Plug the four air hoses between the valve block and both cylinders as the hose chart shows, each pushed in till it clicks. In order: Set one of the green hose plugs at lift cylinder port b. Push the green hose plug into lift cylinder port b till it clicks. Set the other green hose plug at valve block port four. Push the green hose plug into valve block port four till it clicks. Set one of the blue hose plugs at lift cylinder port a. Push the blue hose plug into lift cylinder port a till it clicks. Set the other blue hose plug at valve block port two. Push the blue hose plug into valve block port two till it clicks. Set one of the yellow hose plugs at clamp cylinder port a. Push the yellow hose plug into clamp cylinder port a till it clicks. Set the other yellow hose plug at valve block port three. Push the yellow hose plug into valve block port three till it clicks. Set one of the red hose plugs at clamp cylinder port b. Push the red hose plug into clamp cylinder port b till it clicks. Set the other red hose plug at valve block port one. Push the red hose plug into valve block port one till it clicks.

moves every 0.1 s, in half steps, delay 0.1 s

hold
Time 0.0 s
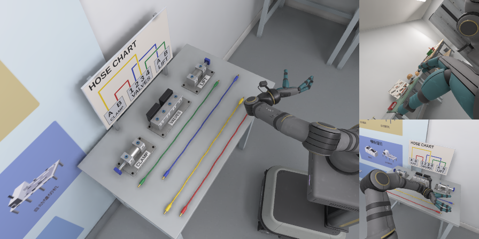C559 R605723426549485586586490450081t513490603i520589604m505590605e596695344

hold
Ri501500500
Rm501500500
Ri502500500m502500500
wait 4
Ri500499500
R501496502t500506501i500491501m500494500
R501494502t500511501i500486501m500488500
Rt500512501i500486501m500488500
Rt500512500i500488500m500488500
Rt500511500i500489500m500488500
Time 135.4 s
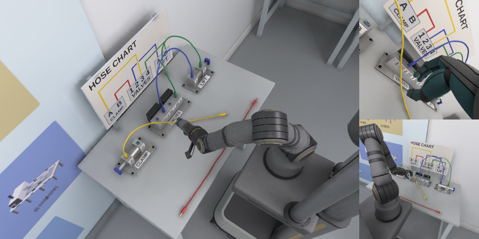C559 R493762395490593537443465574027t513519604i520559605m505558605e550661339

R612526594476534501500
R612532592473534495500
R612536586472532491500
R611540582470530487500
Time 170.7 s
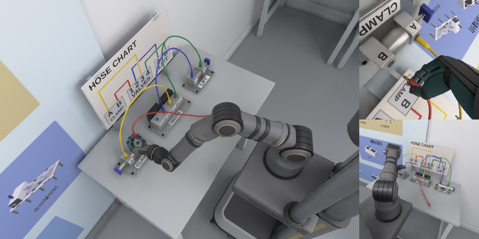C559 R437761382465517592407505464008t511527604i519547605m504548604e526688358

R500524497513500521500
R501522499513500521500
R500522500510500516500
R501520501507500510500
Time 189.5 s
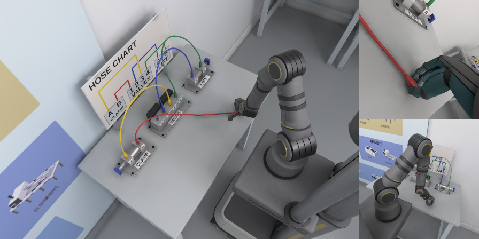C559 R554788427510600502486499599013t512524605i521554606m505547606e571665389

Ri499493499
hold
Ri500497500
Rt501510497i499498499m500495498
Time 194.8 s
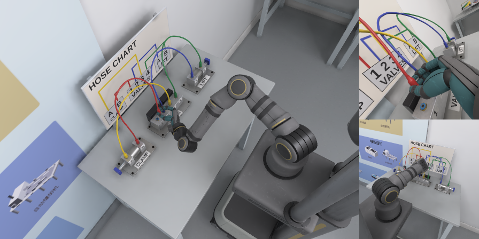C559 R462762412412518543544500590008t512528604i520549605m506548605e542705399

R483530497508500506500
R489528497507500504500t503521492
R494520500
hold
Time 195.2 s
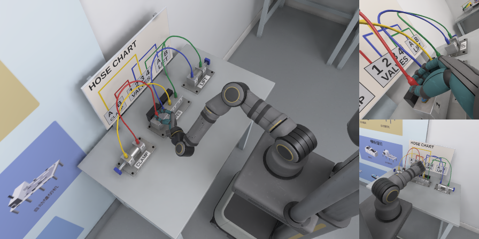C559 R459766412411513544544498590008t512528604i520549605m506548605e539710397

hold
R500500500
hold
hold
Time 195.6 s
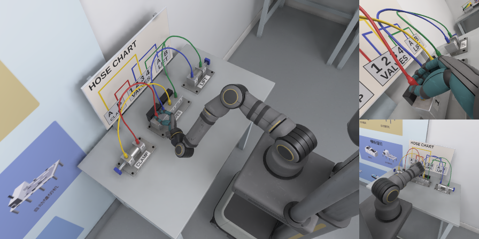C559 R459767412411512544544497590008t512527604i520549605m506548605e538711396

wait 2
R500502500
R501504501
R501506501
R501506501
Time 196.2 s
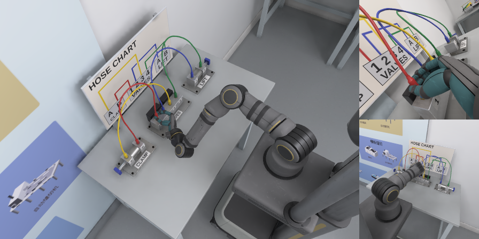C559 R459768412411512544544497590008t512527604i520549605m506548605e538712396

R500506500
R500506500499500499500
R500506500
R501508501500500497500
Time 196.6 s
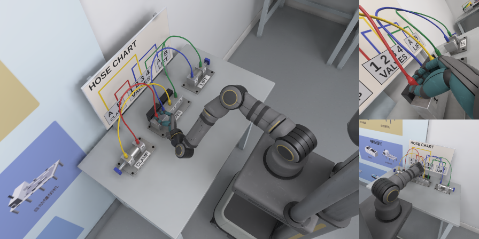C559 R459769412411513544544497590008t512528604i520549605m506548605e538712396

R500508500500500497500
R500510500
R500512500500500497500
R500514500
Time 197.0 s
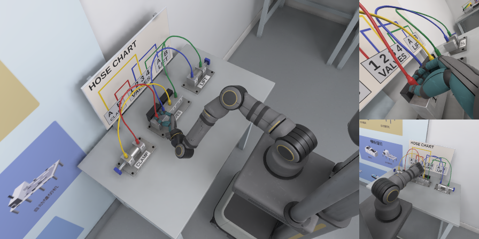C559 R459770412411513544544496590008t513528604i520549605m506548605e538713396

R500514500
R500514500
R500510500
hold
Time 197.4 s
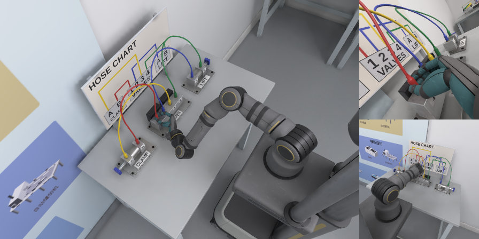C559 R459771412411514544544496590008t514528604i520549605m506548605e537714396

hold
hold
hold
R499500501500500500500t499520492i498490496
hold
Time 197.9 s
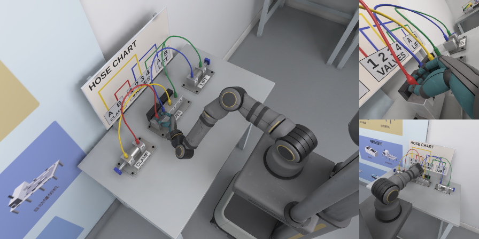C559 R459771412411514544544496590008t514528604i520550605m506548605e537714396

hold
hold
R500500500
hold
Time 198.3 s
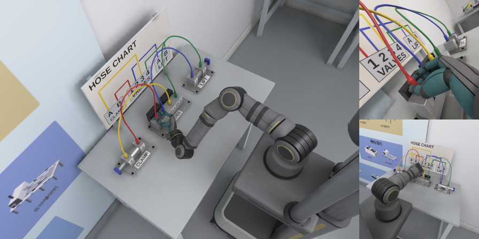C559 R459771412411513544544496590008t513528604i521549605m506548605e537714395

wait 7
Rt500512496i499495498m499494497
Rt500501500i500499500m500499500
Rt500499500i500501500m500501500
Rt500499500i500501500m500501500
Rt500498500i500502500m500502500
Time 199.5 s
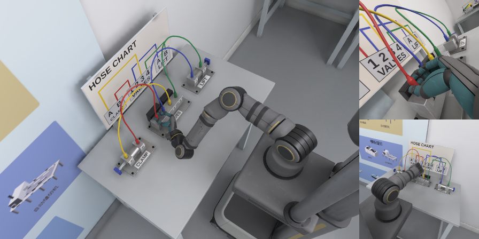C559 R459771412411514544544496590012t513526605i521551605m506550606e537714396

Rt500498500i500503500m500502500
Rt500494500i500507500m500508500
Rt500496500i499505500m500507500
R501498501m500505500
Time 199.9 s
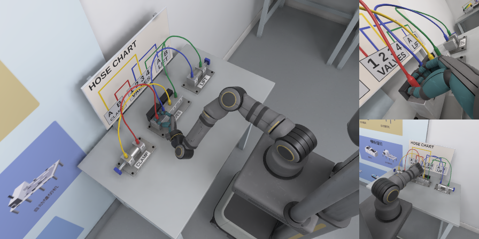C559 R459771412411514544544496590020t513522605i521555605m506555606e537714395

hold
R501498501497500494500
R499498501489502483500
R499494501482502470500
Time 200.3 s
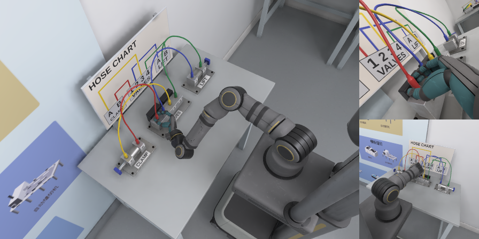C559 R459771412412517544544496590024t513521605i520557605m506558606e538713396

R499490501476504462500
R497484500475504460500
R497482500474504459500
R496480501474502459500
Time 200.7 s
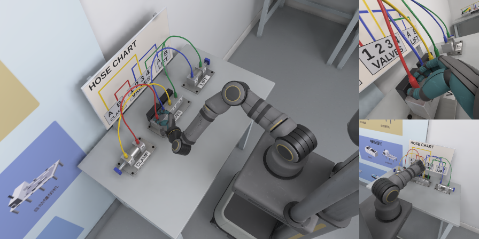C559 R458770412419541542545498589024t513521605i520557605m506558606e540706397

R496480501474502459500
R496482501476502459500
R496482501476504459500
R496482501476504459500
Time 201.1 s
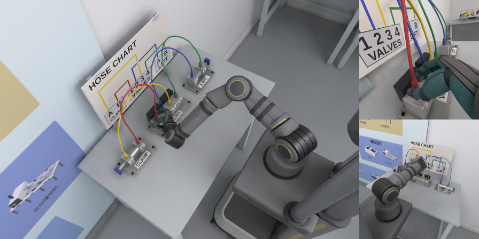C559 R458768412430561537546499589024t513521605i520557605m506558606e541702397

R494482500474504459500
R494482500475502460500e493498493
R496484501476502464500
R496488501480502472500
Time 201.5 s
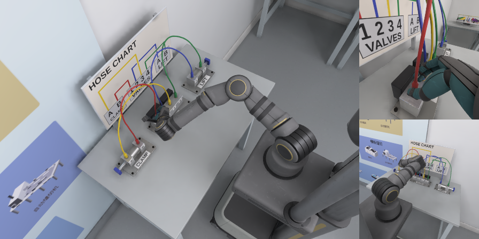C559 R458766412450582528548500588024t513521605i520557605m506558606e540700396

hold
R500496500494500491500
hold
hold
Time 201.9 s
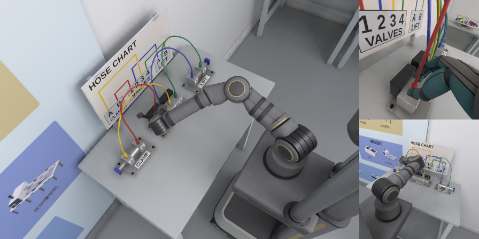C559 R458765412456587524548501587024t513521605i520557605m506558606e539700395

hold
Rt500503500i500498500m500497500
R501498504t500506499m499497499
Rt501514497i499494499m499494498
Rt500505500i500496500m500495500
Ri500496500
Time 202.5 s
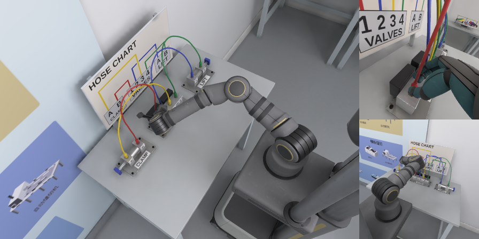C559 R458765412456587524548500588015t513527604i520555605m505555605e540700395

Rt500500501i501497500m500497501
Rt500503500i500496500m500495500
Rt500504500i500496500m500495500
R500500500t500504500i500496500m500500499
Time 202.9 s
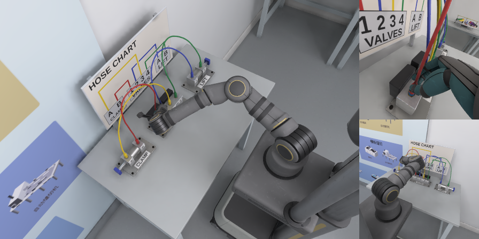C559 R458765412456587524548500588007t513530604i520550605m505550606e540700395

Rt500499500i500495500m500501499
Ri500495500
hold
Rt500509498i499498499m500496499
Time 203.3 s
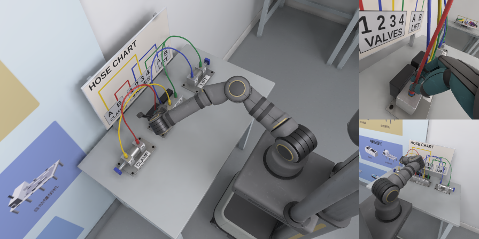C559 R458765412456587524548500588005t513530605i520544606m506551605e540700395

Rt501510497i499498498
R500504500t501511497m500496499
R500508500t501511496i499496498m499495498
R500512500t501511496
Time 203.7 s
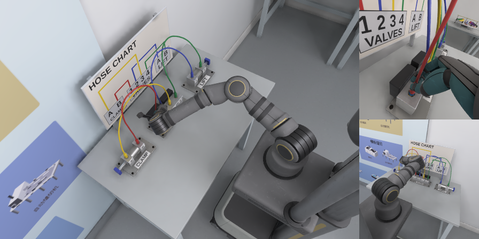C559 R458765412456587524548500588002t513533604i520545605m506550605e539700395

R500518500t501512496i499495498m499494497
R500522500m500493497
R500526500t501513495i498494498
R499528499t500514495i498494498m500492497
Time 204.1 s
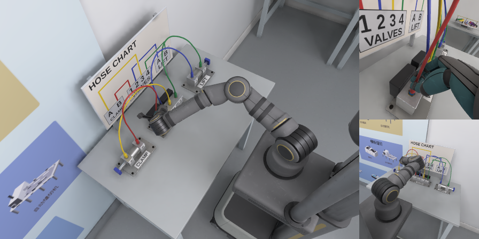C559 R458766412456586524548500588001t514534604i520544605m505551605e539700395

R497530500t500515494m499491497
R499530501t499515494i498493497
R499530501t499516493i498492496m499490496
hold
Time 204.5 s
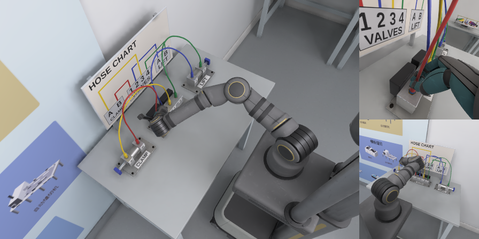C559 R458767411456586524548500588001t517535604i520545605m505552605e539701395

Rt499517492i498491496m500489495
R500520503t498518491m499488495
hold
Rt498520491i497490496m499487495
hold
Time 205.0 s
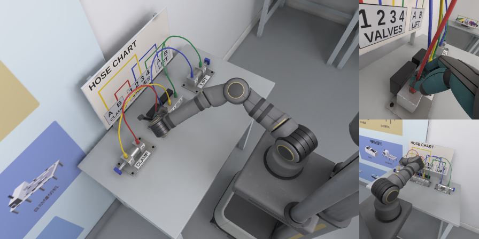C559 R458768411456586524548500588000t518536603i520544604m504552605e539702395

Rt498521489i497489495m500486494
R500516503
R500508503t498519491i497490496
R500502503
R500496503t498518491i497491496m500487495
R500494503t498516493i498493497m500489496
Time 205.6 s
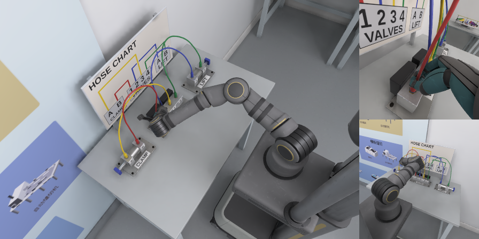C559 R458768412456587524548500588000t517536603i520544605m505552605e539701395

Rt497504498i499501499m500496498
Rt496489501i501510501m500504500
Rt496485501i500513501m500507500
Rt496484501i501513500m500507500
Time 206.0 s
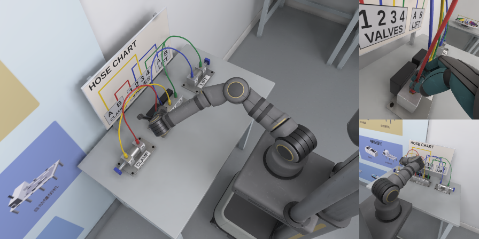C559 R458767412456587524548500588008t515531604i520550605m506554605e539701395

Rt498490501i500507500m500504500
Rt499496500
hold
Rt500501500i500499500
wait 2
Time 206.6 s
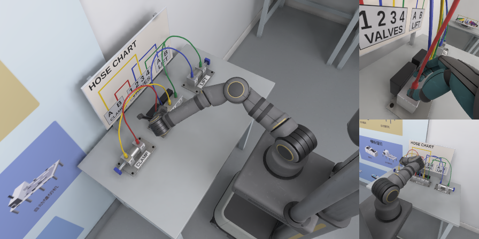C559 R458767412456587524548500588026t512520605i520558605m506559605e539701395

R524492490t500495500i500506500m500505500
R548482481t500489500i500511500m500511500
R577472472t500489500i500511500m500511500e551458529
R595464471e565450532
R611458473e577444530
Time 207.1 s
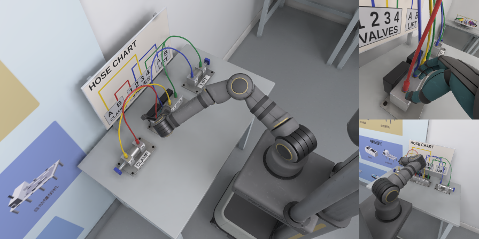C559 R465765409456587524548501588046t512511605i520569605m506569605e546695399

R619454476e587436526
R626452480e595434519
R627450484e602436512
R629450486e609438505
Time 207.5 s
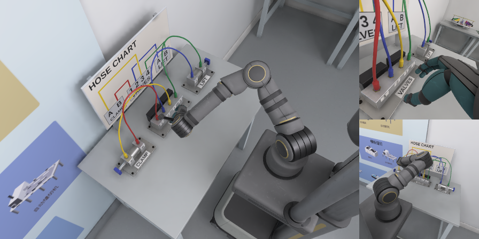C559 R484757405455586524548501588049t512509605i520570605m506571605e561684402

R626452488e612444497
R616456490e609452491
R605460493e603464488
R586466494
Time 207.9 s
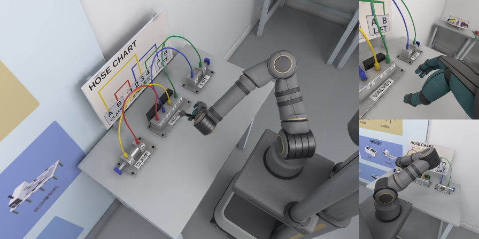C559 R502750403455586524548501588049t512508605i520570605m506571605e574678402

R569472494
R544482496
hold
R507498501
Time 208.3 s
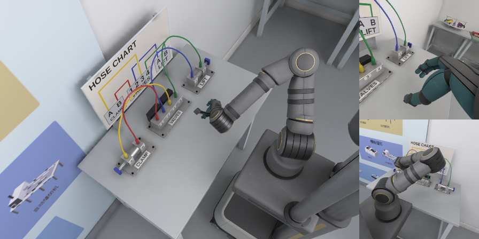C559 R515745402456587524548501588049t512508605i520570605m506571605e588674400

hold
hold
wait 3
R497500500
hold
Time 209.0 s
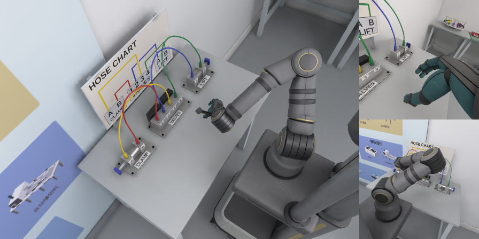C559 R515745402456587524548500588049t512508605i520570605m506571605e589674400

hold
hold
hold
hold
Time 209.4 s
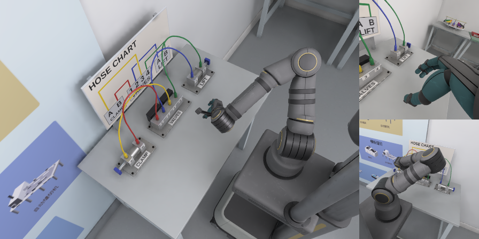C559 R515745402456587524548500588049t512508605i520570605m506571605e588674400

hold
hold
hold
hold
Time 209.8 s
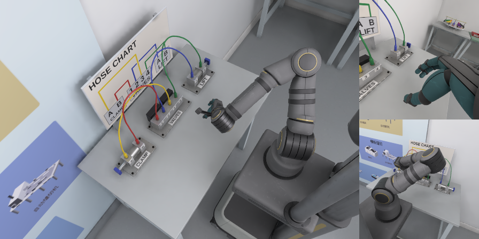C559 R515745402456587524548500588049t512508605i520570605m506571605e588674400

done
